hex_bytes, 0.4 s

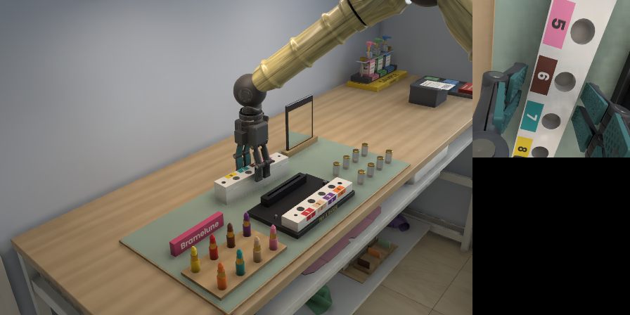R 19 597 1132, 0 100 0, 66 0 -75, 64. Base. Camera 1519, -2 44 90, 100 5 0

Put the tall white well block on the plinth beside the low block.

7F97FC802800800800C95800800800
